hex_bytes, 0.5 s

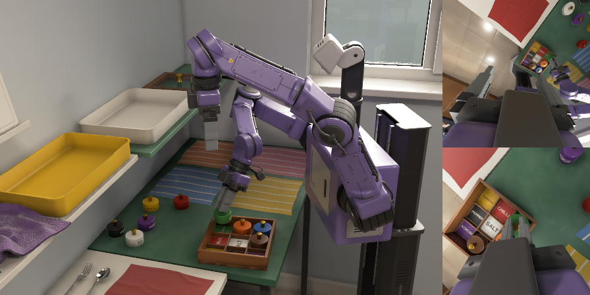R -26 830 1392, -42 86 -28, -56 0 83, 14. L -45 478 1128, 0 100 0, -11 0 99, 94. Base. Camera 1709, -1 41 91, 100 3 0

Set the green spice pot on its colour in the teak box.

7B4802890800800800FFF800800800800800800000800800800
